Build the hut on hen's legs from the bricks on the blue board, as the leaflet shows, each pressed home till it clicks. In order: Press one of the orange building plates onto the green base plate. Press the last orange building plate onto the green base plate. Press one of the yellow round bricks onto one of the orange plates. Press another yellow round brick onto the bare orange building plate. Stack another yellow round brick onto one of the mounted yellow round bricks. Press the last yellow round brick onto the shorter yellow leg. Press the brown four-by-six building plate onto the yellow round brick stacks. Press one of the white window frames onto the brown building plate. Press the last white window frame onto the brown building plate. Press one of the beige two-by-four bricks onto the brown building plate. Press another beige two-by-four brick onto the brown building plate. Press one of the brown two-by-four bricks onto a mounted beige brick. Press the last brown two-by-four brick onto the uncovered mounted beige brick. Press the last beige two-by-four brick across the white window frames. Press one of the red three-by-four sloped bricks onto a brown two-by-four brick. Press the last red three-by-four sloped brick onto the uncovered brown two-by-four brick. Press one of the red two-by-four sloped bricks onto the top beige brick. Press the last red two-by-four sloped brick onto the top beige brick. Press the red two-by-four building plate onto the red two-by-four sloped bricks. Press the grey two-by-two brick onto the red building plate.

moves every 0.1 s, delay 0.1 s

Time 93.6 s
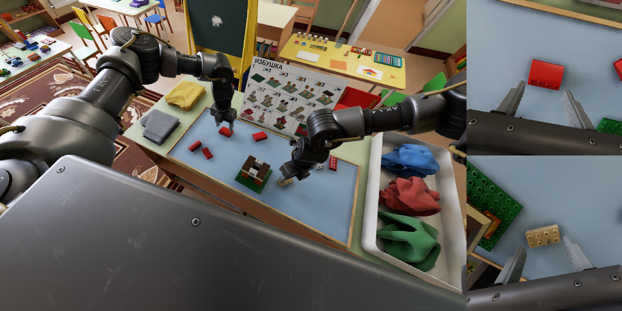C561 R555657307500600500593500537062e603552296 L488657372500600500587500451063e437560348

R498519500
R499511500
hold
R499502498501500500495
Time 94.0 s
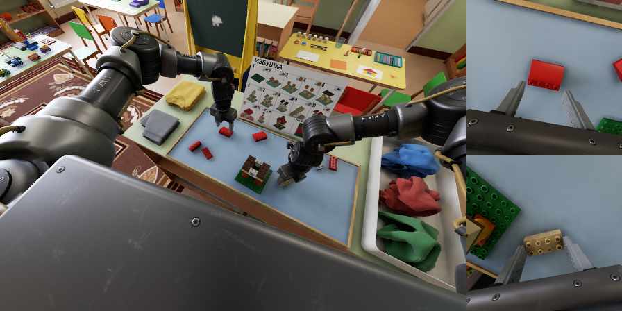C561 R555663307500600500593500537062e602557296 L488657372500600500587500451063e437560348

R499502498
R499503499500500500500
R499503499
R499503499
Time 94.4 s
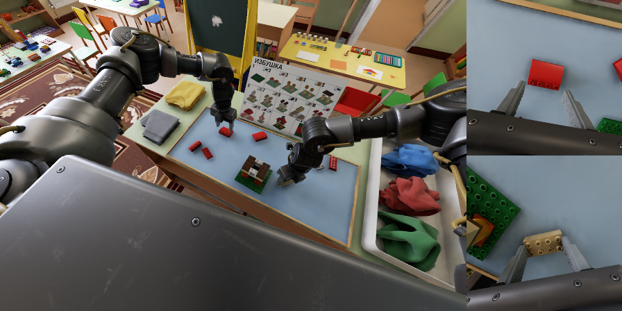C561 R555664307500600500593500537057e602558297 L488657372500600500587500451063e437560348

hold
R499503499500500500460
R499503499500500500460
R499503499500500500460
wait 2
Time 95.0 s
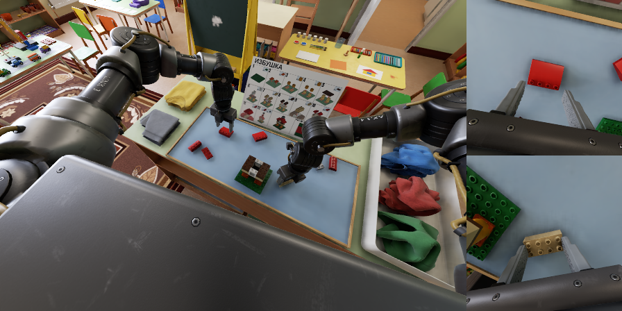C561 R555664307500600500593500537057e603558297 L488657372500600500587500451063e437560348

hold
R499502499
R499501499
R499496499
R499488499
R499477499
R498467499500499500500
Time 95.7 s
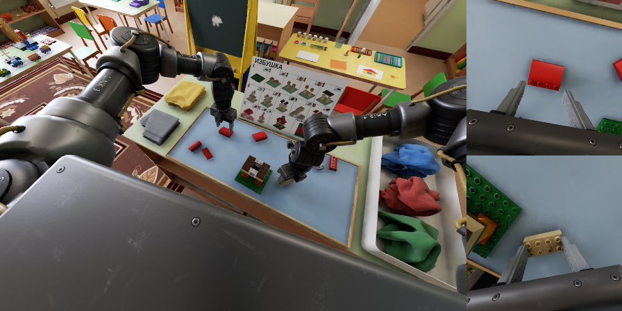C561 R555661307500600500593500537056e603556296 L488657372500600500587500451063e437560348

R493461500500497500500
R486458501500493500500
R478460503500488500500e481467504
R471463505499485499500
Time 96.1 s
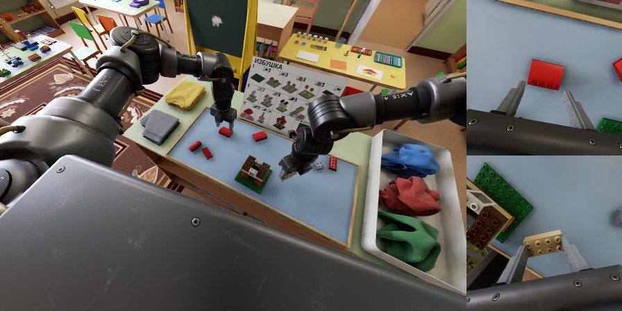C561 R551644308500600500590500544056e602544296 L488657372500600500587500451063e437560348

R468471506499483499500
R467479506500483500500
R467489506500482501500
R467497506500482500500
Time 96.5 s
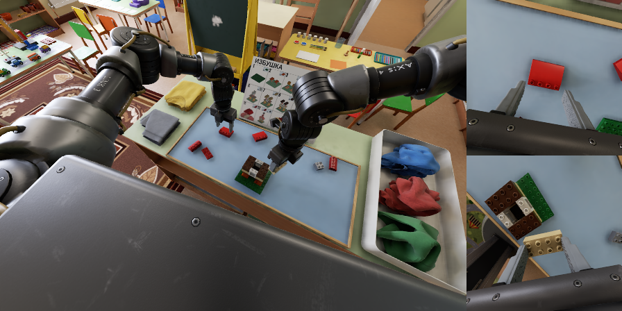C561 R538633311500600500577500564056e590533299 L488657372500600500587500451063e437560348

R468502507500483500500
R468506506501484500500
R474510505501487500500
R483511503500491500500
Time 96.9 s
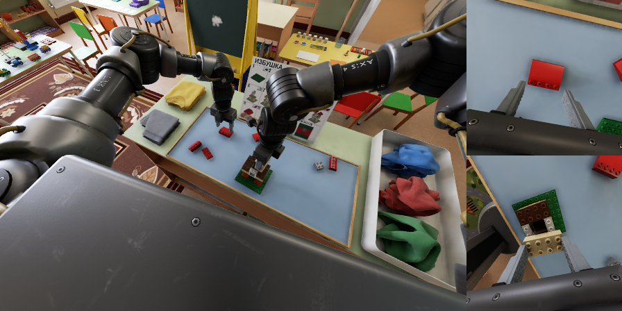C561 R525634314500600500558500581056e577533302 L488657372500600500587500451063e437560348

R491509501500495501500
R496505499
hold
hold
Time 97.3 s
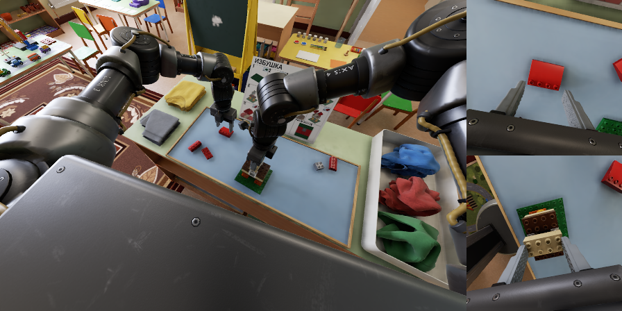C561 R521637315500600500553500585056e572536303 L488657372500600500587500451063e437560348

hold
R500504499500499500500
R501508498
R501509498
R500506499
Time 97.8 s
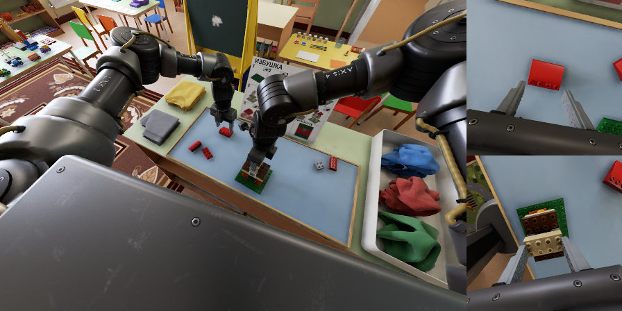C561 R521638314500600500552500585056e573537304 L488657372500600500587500451063e437560348

R499503500500499499500
R499501501500498499500
R500500499501501500500
R501500497501504500500
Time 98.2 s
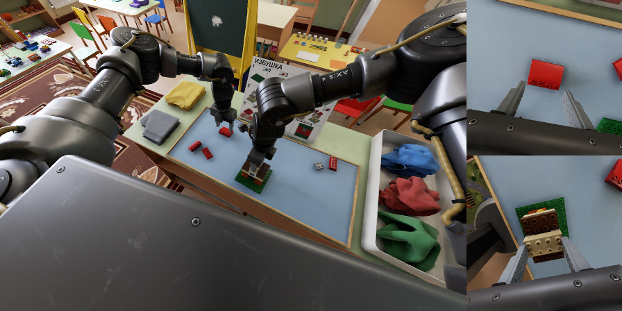C561 R521639315500600500551500586056e572538304 L488657372500600500587500451063e437560348

R499501496500502500500
R497501497500499500500
R497503498
R499506499500499500500
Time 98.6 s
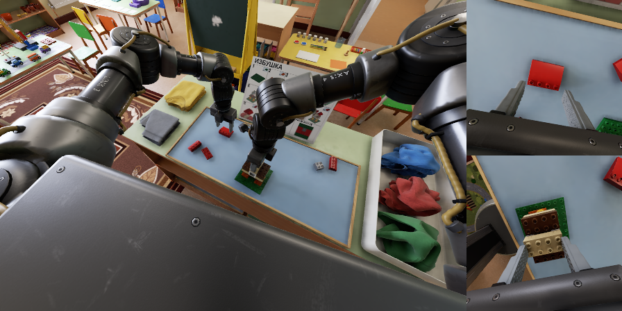C561 R521639314500600500553500585056e572538304 L488657372500600500587500451063e437560348

R500508499
R501508499
hold
hold
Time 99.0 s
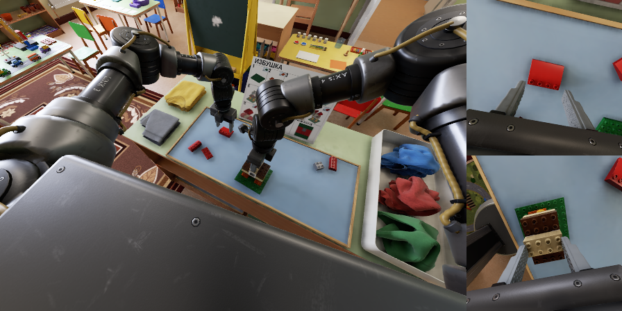C561 R521640315500600500553500585056e572539304 L488657372500600500587500451063e437560348

R500504499e500501500 L499511499
R500502498 L500521499
R500501499 L499519499
R500501499499500500512 L499511499
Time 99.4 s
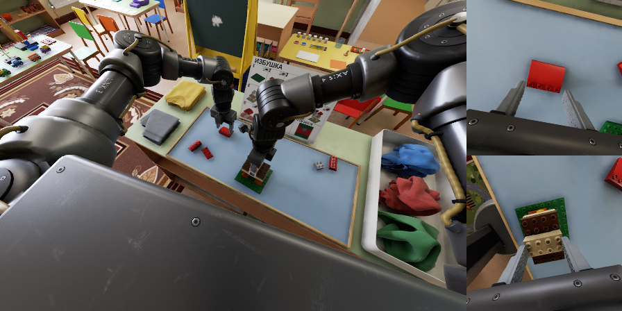C561 R522640315500600501553500585056e572537304 L488661372500600500587500451063e438563348

R500500498 L499504499
R499500498 L499502498501500500495
R499498499 L499502498
R499496499 L499503498
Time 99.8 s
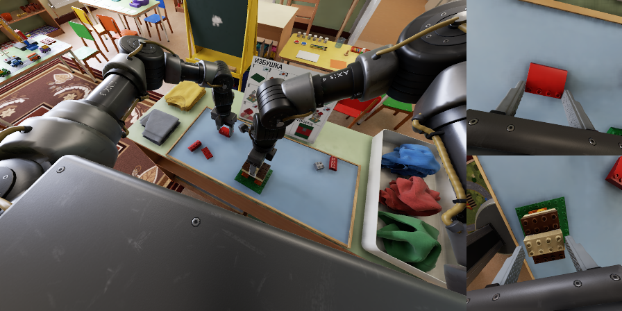C561 R521640314500600500553500585068e572537304 L488663372500600500587500451062e438565348

R501491499 L499503498
R504488499 L499503498500500500460
R515490501500499500500 L499503498500500500460
R529495504500498500494 L499503499500500500490
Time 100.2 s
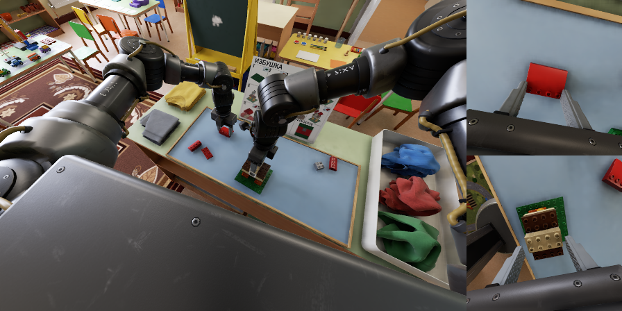C561 R522636314500600500553500585068e573534303 L488664372500600500587500451057e438565348

R544502506500497500500 L499502499500500500490
R554506508500497500500 L500500498500500500490
R560510509500496500500 L500494498
R561511508500496500500 L501487495500503500500
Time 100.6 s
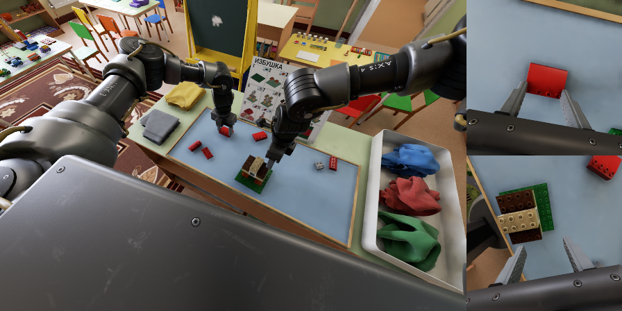C561 R539636317500600500550500587062e588533300 L488664372500600500587500451056e438565348

R561512508500496500500e540506484 L507478486500509500500
R559513508500497499500 L514471475500517500500
R560514508501497499500 L522467464499525500500
R560515508501496500500e535518482 L527466457499531500500e522475500
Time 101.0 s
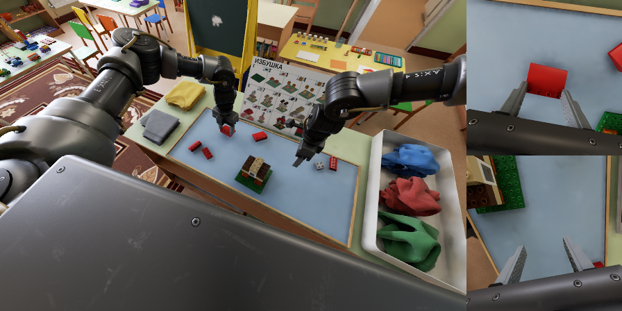C561 R564641321500600499545501589062e606535292 L491656367500600501580500440056e437559348

R560515508500496500500e533522482 L529464453500535501500e529468498
R561516508500497500500e527522484 L530464451500536501500e535462495
R559517508500497499500e523524485 L530467451499535501500e537465493
R557517508501496499500 L529470451499535500500
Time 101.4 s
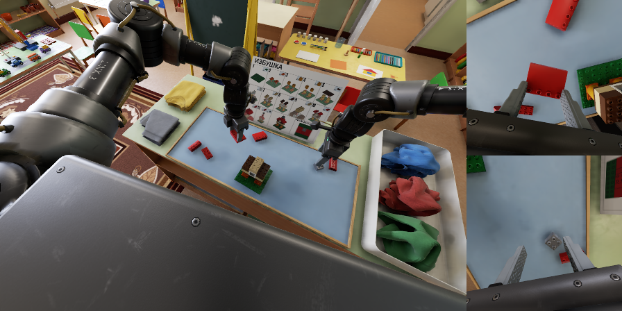C561 R590647325499600499540501592062e621541284 L503641349500600501543501410056e446546347

R547518506 L529476452499535500500
R536517505500498500500e506524497 L529482452500536500500
R520513503500498500500 L529490452500535500500
R508509500 L529497453499533500500
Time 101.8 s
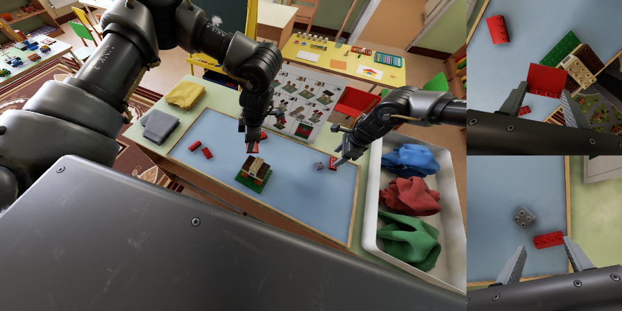C561 R611654329500600500536500593062e628549279 L516630329500600501492501400056e462535343

L525503459499529500500
L518508468500523500500
L511512480500515500500
L505515490500507500500
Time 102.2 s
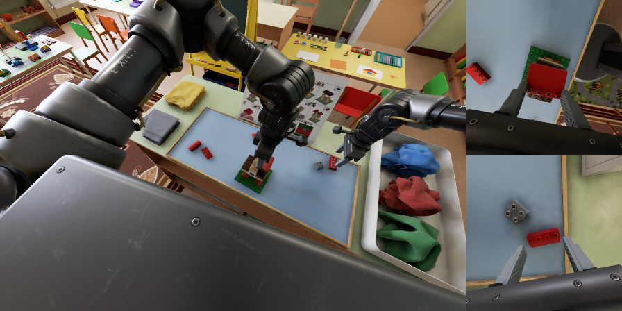C561 R613657329500600500535500594062e628552278 L526630313500600500452500412056e477535337

L500515497
L498513499500500499500e501509501
L498508499
hold
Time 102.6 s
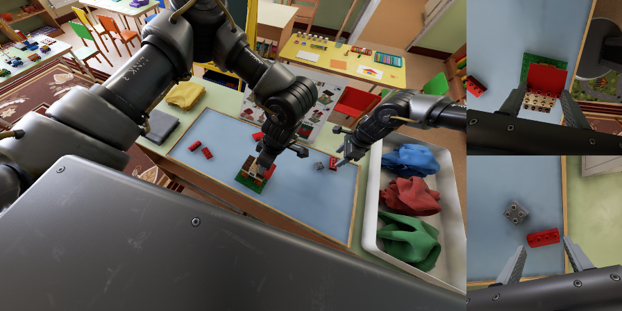C561 R613657329500600500535500594062e628551278 L528635310499600500446500416056e481539336

hold
hold
L499502501500499500500
L498503502
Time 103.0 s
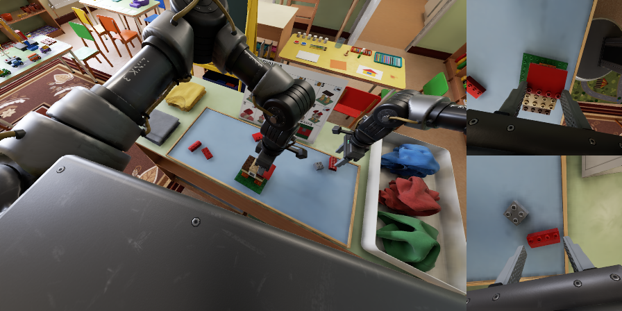C561 R613657329500600500535500594062e628552278 L528637310500600500446500416056e481539337

L498505501
L498505500
L498505499
L499505499
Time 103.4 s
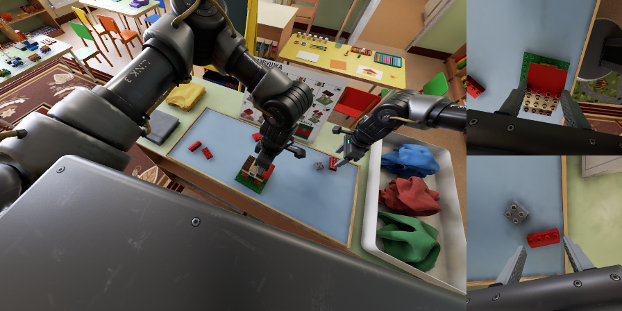C561 R613657329500600500535500594062e628552278 L527639311500600500447500415056e481541337

L499503500500498500500
hold
L500501499500500500500
L500500497500503500500
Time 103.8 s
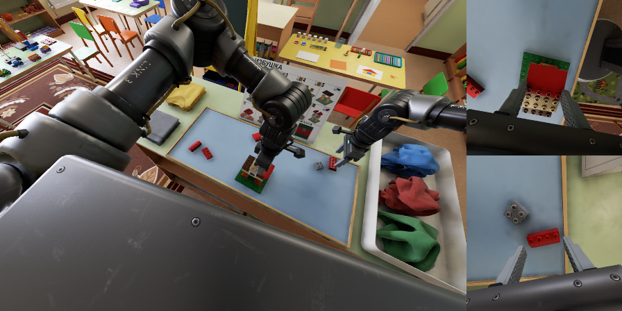C561 R613657329500600500535500594062e628552278 L527640311500600500448500414056e480541337

L499501496
L497501497500500500500
L497504499501499501500
L498508500501499502500
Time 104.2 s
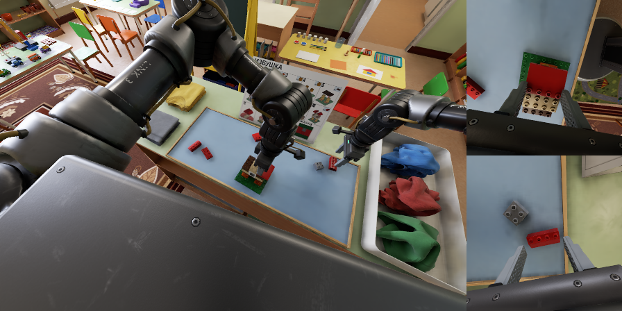C561 R613657329500600500535500594062e628552278 L527639311500600500447500415056e481541337

L498511500501499502500
L498514500501499502500
R500502500
hold
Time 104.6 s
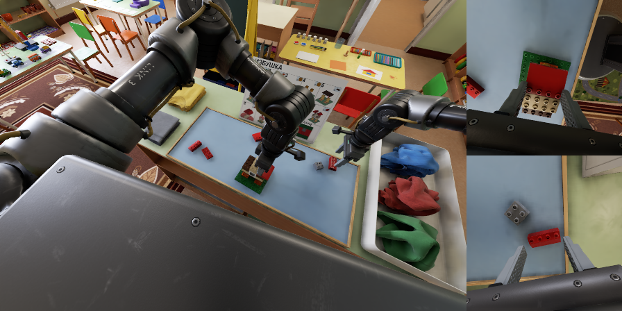C561 R613657329500600500535500594062e628552279 L527641311498600502447500415056e483542337

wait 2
L498506499
L499502499
L499501499
L499501499500500501512
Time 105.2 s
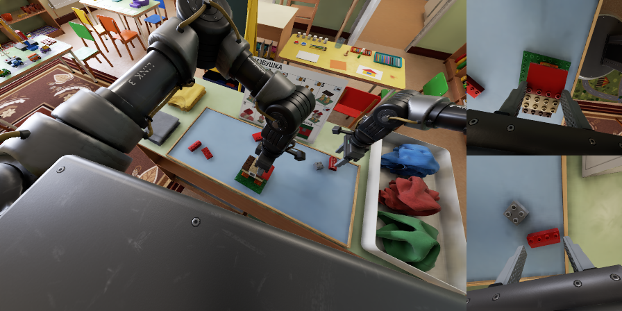C561 R613657329500600500535500594062e628552278 L527640311498600502447500415056e483542336

L499500499
L499500499500500500500
L499498499499499498500
L499496499498500497500
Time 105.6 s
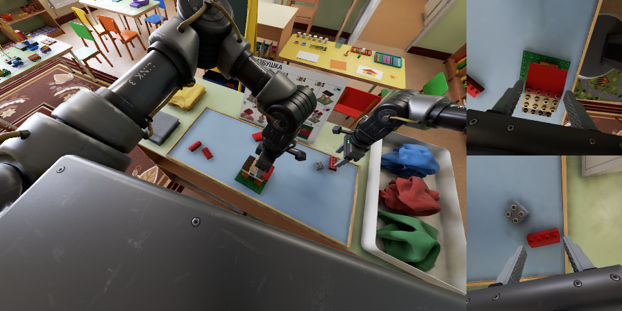C561 R613657329500600500535500594062e628552278 L527640311497600502447500415068e483542336

L499492500
L499488502500501499500
L501487511500504500500
L502490523500508500494
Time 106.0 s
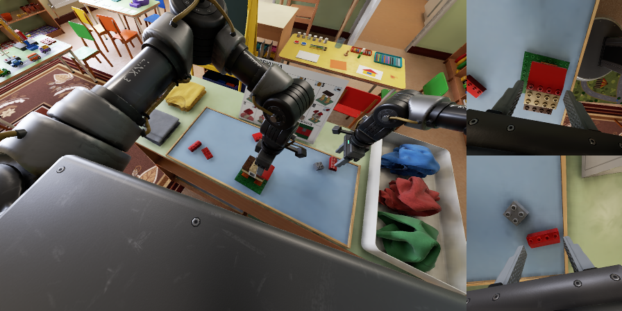C561 R613657329500600500535500594062e628552278 L528638311500600500447500415068e480540337

L503494535500513500500
L503499544500516500500e491495503
L504505548500517500500e495499502
L505511548500517499500
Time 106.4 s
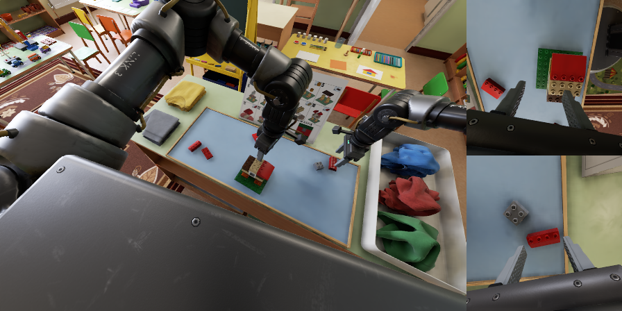C561 R613657329500600500535500594062e628552278 L529634325499600500433499426062e476536338

L505520548500518499500
L504528548501518500500
L504533548501518500500
L505535546501517499500
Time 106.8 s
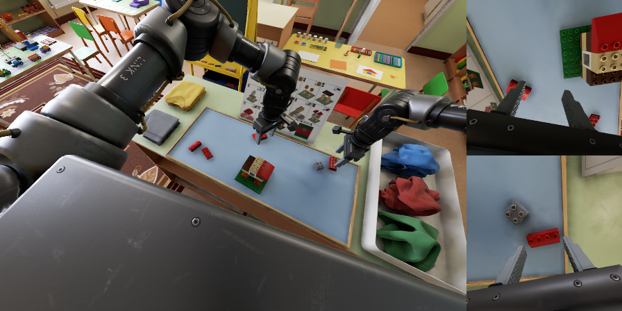C561 R613657329500600500535500594062e628552278 L531641346500600499416499445062e477540339

L504532538501514499500e520539494
L502529528501511500500e520543491
L500520515501507500500e515533492
L499511504e510520494
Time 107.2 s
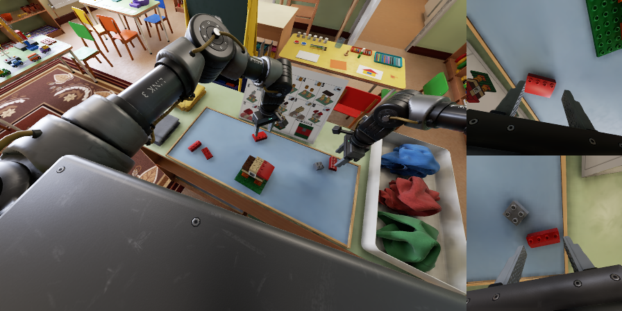C561 R613657329500600500535500594062e628552278 L533654363500600500407499464062e483554337

Le507511496
L498502497500500500500
hold
hold
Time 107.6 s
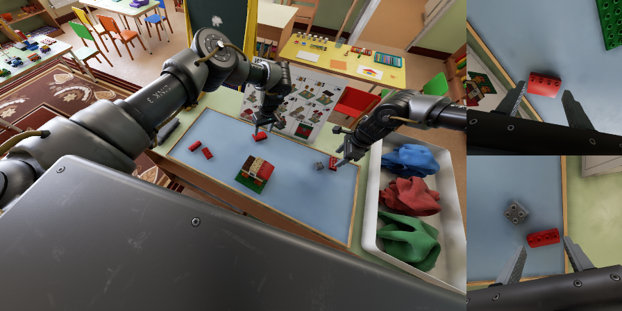C561 R613657329500600500535500594062e628552278 L534657365500600500406500466062e484557336

hold
hold
hold
L497500497
hold
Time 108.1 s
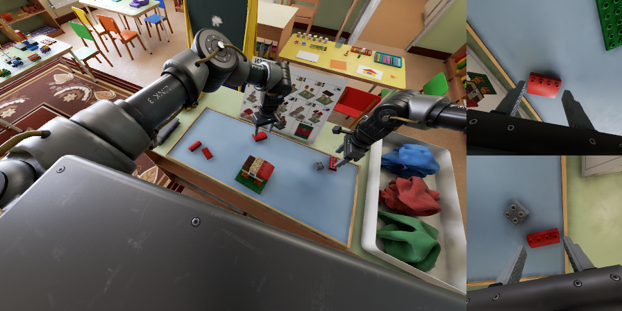C561 R613657329500600500535500594062e628552278 L534657365500600500406500466062e484557336

hold
hold
L497511498
L497521498
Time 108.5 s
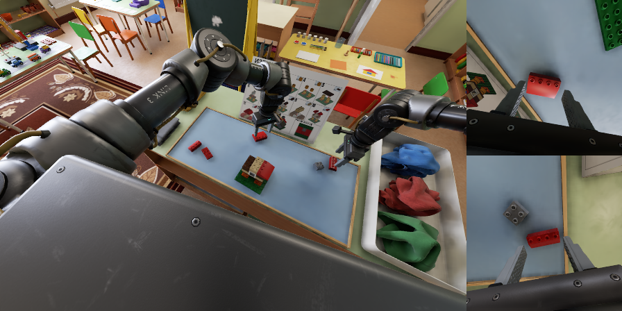C561 R613657329500600500535500594062e628552278 L533657365500600500406500466062e484557336

L497520497e510526493
L498511498e507520493
L497505497
L497502497500500500495
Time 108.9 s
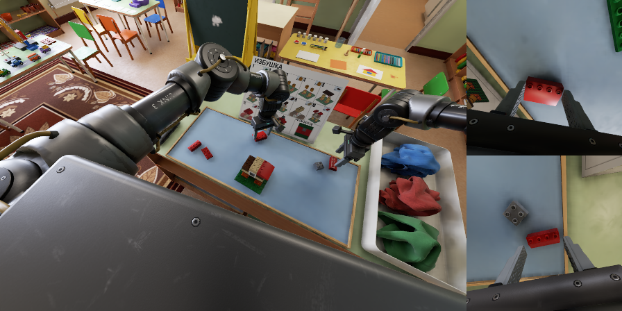C561 R613657329500600500535500594062e628552278 L533664365500600500406500466062e484564335

L498502497
L498502498
L498503498
L497503498500500500490
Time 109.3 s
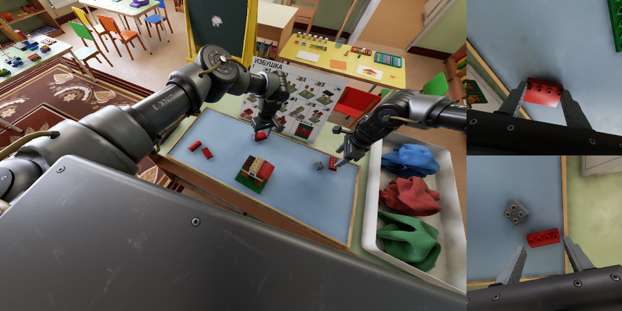C561 R613657329500600500535500594062e628552278 L533664365500600500406500466057e485565335

L497503498500500500490
L497503498500500500490
L497502498
L498500498
L497495497
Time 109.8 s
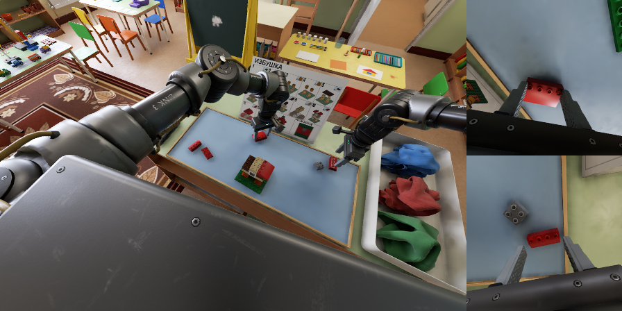C561 R613657329500600500535500594062e628552278 L533664365500600500406500466056e485565335

L497489495500499500500
L494481488500496500500
L490476480500492500500
L487471472500489500500
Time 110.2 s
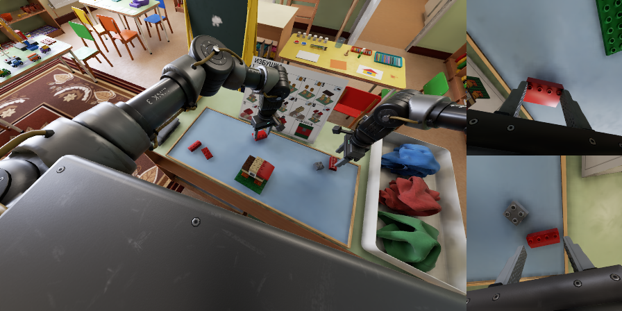C561 R613657329500600500535500594062e628552278 L532658362500600500407500463056e482561337

L484469465500486500500
L484468461500485500500e479481509
L484467460499484501500e485474505
L484468460499484501500e489472502
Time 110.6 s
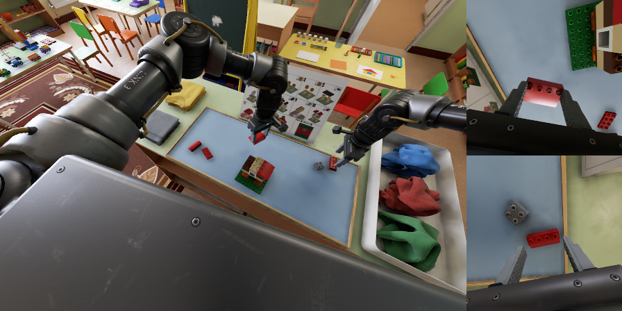C561 R613657329500600500535500594062e628552278 L527645348501600501416501445056e470552342

L484470460499484501500e491470500
L483473460499484501500e494477499
L484478460499485501500e496479498
L485487462499485500500e499482497
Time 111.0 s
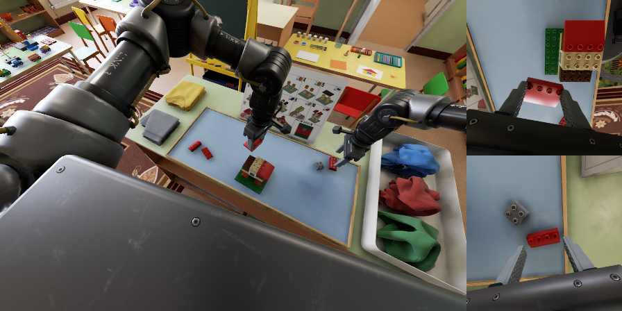C561 R613657329500600500535500594062e628552278 L520633332500600501431501427056e465540343

L486496465499486500500e500490498
L489508473499490501500
L493517482500494501500
L496517491500497500500
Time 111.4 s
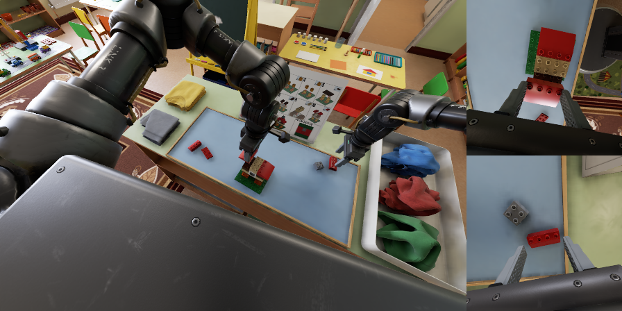C561 R613657329500600500535500594062e628552279 L515632320500600500445500417056e465535342

L498513497
L499506499
hold
hold
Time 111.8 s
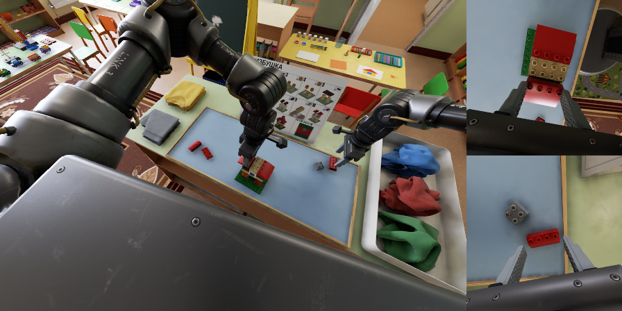C561 R613657329500600500535500594062e628552278 L515636318500600500446500416056e467539342

hold
hold
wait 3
L501503498500499500500
L503504498500498500500
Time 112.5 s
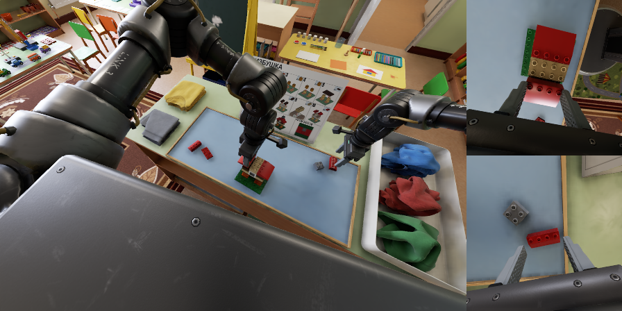C561 R613657329500600500535500594062e628552278 L515636318500600500446500416056e467539343

L502505498
L500505498
L499506498
L499505498
